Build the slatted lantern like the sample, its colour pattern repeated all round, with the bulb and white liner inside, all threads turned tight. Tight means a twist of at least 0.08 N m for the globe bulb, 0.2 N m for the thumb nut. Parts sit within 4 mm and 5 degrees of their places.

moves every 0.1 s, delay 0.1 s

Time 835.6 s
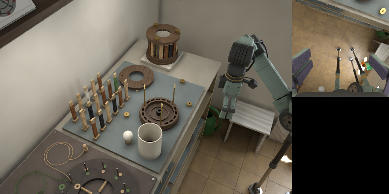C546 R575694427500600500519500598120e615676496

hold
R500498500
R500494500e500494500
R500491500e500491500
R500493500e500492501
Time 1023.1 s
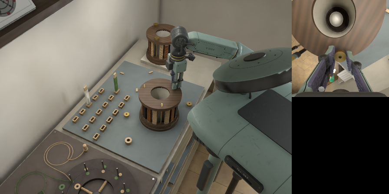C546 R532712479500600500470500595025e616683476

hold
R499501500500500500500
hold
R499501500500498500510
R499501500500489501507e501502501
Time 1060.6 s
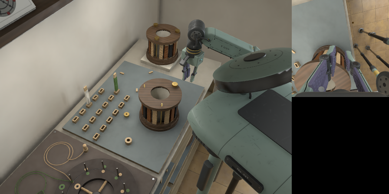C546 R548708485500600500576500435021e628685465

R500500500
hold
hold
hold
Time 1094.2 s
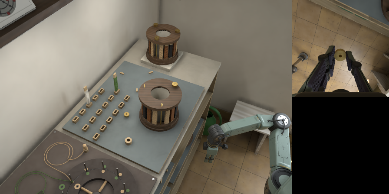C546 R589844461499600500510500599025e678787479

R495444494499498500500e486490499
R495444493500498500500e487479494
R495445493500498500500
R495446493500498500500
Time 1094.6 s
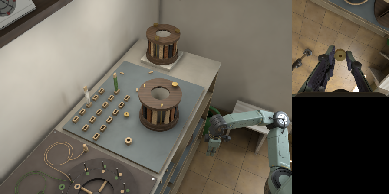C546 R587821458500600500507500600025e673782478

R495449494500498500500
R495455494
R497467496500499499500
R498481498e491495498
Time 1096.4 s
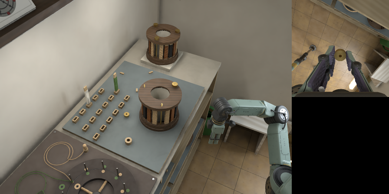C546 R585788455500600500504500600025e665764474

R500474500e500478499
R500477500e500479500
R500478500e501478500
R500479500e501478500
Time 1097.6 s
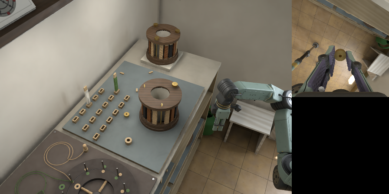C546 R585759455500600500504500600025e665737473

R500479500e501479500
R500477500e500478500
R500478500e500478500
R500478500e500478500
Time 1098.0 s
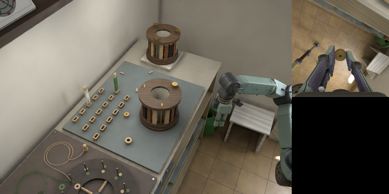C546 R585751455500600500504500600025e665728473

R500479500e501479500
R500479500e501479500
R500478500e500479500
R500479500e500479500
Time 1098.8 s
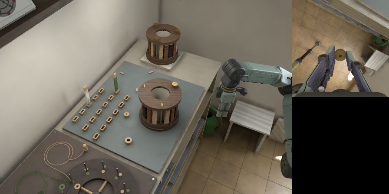C546 R585733455500600500504500600025e665710473

R500480500e501479500
R500479500e501479500
R500479500e500479500
R500480500e500480501
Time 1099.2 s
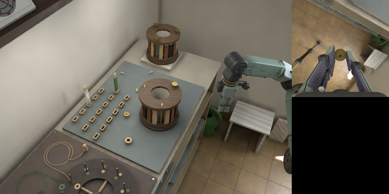C546 R585724455500600500504500600025e665701473

R500478500e500478501
R500476500e500477500
R500477500e501477500
R500478500e501478500
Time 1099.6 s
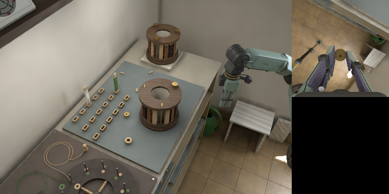C546 R585715455500600500504500600025e665692473

R500479500e501478500
R500480500e501479500
R500483500e501481501
R500488500e501486501
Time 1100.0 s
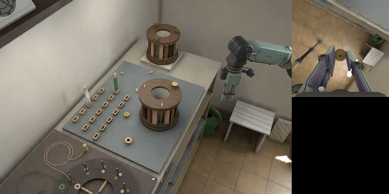C546 R585707455500600500504500600025e665683473

R500491500e501490501
R500496500e501495500
hold
R500499500
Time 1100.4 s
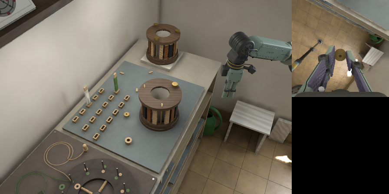C546 R585703455500600500504500600025e665679474

hold
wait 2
B504501502
B513504509
B526508519
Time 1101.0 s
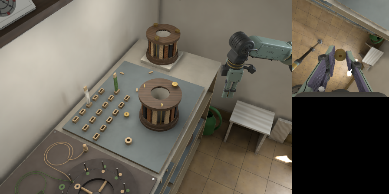C546 R585703455500600500504500600025e665679474

B539513529
B551517537
B559520543
B562521545
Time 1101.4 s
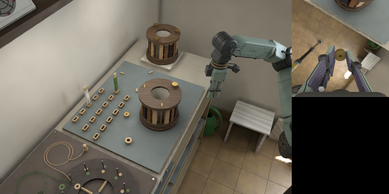C546 R565703455500600500497500600025e644679479

B559520544
B556519542
B548516536
B538512528
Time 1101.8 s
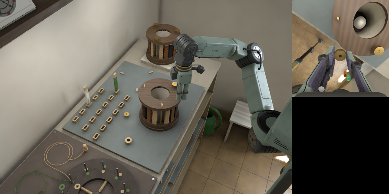C546 R531703451501600500484500599025e606679485

B524507518
hold
hold
R501499500500500501500
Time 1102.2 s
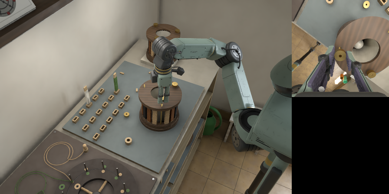C546 R515703448501600500478500598025e587679487

hold
hold
hold
hold
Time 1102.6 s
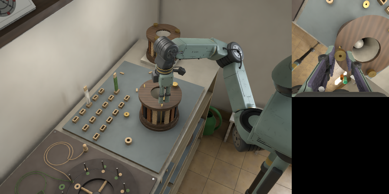C546 R516703448500600500479500598025e589679487

R499505499
R498510498
R498510499
R499507500
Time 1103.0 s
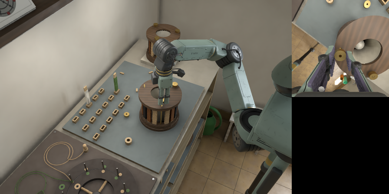C546 R515706448500600500478500598025e588680487

hold
hold
R500500500
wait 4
R501499500
hold
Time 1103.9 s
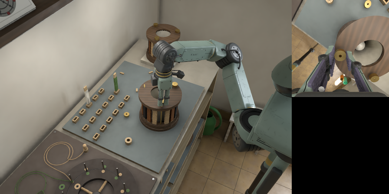C546 R515707448500600500479500598025e588681488

hold
R500500500
hold
R500501500500504500500
R500502500500512500500
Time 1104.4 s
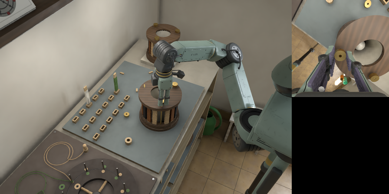C546 R515707448500600500479500598025e588681488

R500503500500523500500
R500504500500534500500e506495498
R500507500500532500500e504499500
R500510500499521500500e503503502
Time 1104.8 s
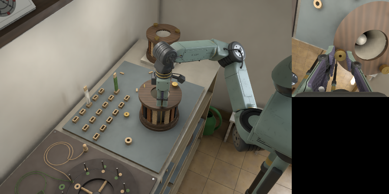C546 R515708448500600500515500599025e590678487

R500510500500510500500
R501506500500503500500
hold
hold
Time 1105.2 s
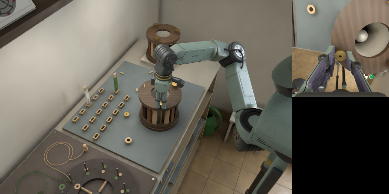C546 R515711448500600500528500596025e591679487

R500503501500511500506
R500503501500524500500e502498499
R501503501500540499500e504497499
R501503501500551499500e501499500
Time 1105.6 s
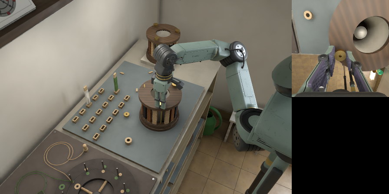C546 R515711448499600500548500587025e592678487

R501503501500559499500e500501501
R501503500500560500500e500502501
R501503500500560500500e500502501
R501503500500559499500e499502501
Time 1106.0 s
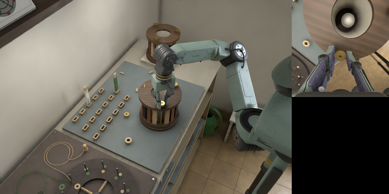C546 R515711448499600500597501525025e592678487

R501503500500561499500e500500500
R501503500500562499500e500501500
R500503500500561500500e499503501
R500503500500560500500e500500500
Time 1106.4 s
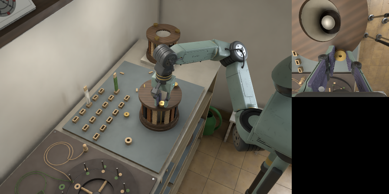C546 R515711448499600500582501443025e592678486

R500503500499560500500e501499500
R500502500499560500500e500501501
R500502500500560499500e499502501
R500502500500560499500e498502501
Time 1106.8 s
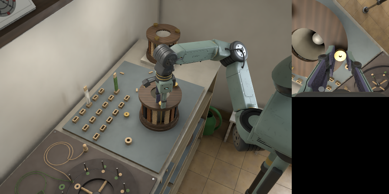C546 R515711448499600500512500401025e592678487

R500502500500561500500e501499499
R500502500500559500500e501499500
R500502500500560500500e500502501
R500502501499561500500e498505503
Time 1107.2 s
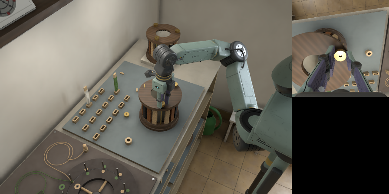C546 R515711448500600500434500425025e592677486

R500502501499560500500e499502501
R500502501500561500500e499500500
R500502501500560500500e501499499
R500502501500560500500e504493496
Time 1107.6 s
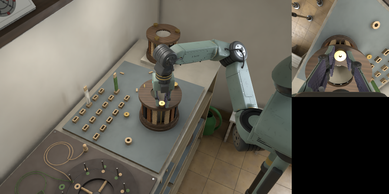C546 R515711448500600500400500501025e592678487

R500502501500560500500e506491495
R500502501500556499500
R500502501500537499500
hold
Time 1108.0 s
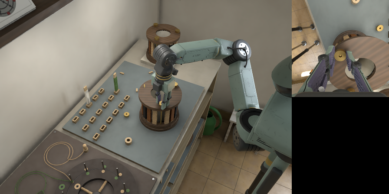C546 R515711448500600500431500572025e594674484

hold
R500502501500500500500
R500502501500498500510
R500502501500489500506e495509506
R500502501500476500500
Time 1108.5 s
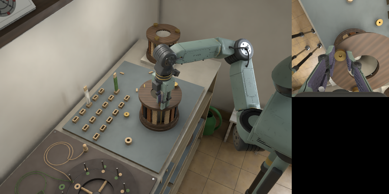C546 R515711448500600500435500576025e596672483

R500501500500459500500
R500500499501446500500
R499500499501440500500e479531514
R499500500500438500500e483525510
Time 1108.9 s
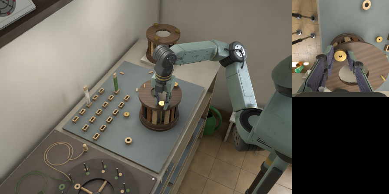C546 R515712448500600500406500534031e591680488

R500501500500438500500e490515505
R501500499500439500500e498503501
R500500499500438500500e501498499
R500500500500439500500e501497499
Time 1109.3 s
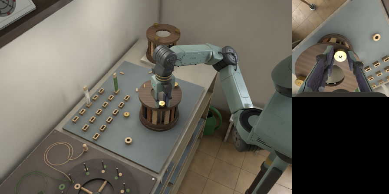C546 R515712448500600500414500449031e586687490

R500500500500439500500e500498499
R501500500500437500500e499502501
R501500500500438500500e500501500
R500500500500437500500e502498499
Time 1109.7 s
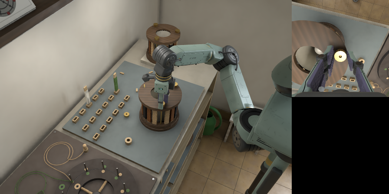C546 R515712448500600500484500401031e586687490

R500500500500438500500e501498499
R500500500500438500500e501499500
R500500500500438500500e499501501
R500500500500438500500e500500500
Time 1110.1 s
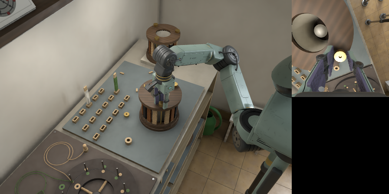C546 R515712448500600500566500424031e587686490

R500500500500438500500e502499500
R500500501500438500500e501500500
R500500501500438500500e498503501
R500500500500437500500e499502501
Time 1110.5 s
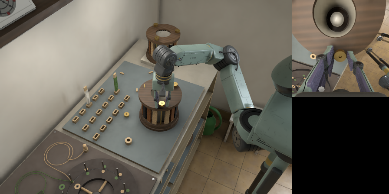C546 R515712448500600500600500501031e587686490

R500500500500439500500e501498499
R500500500500437500500e500500500
R500500500500438500500e499501500
R499500500500437500500e500500500
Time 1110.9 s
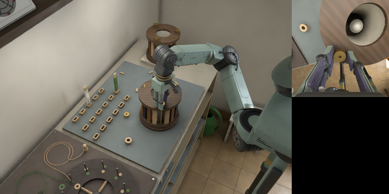C546 R515712448500600500563500578031e587687490

R500500500500438500500e493508502
R500500500500442500500e490514504
R500501501500462500500
hold
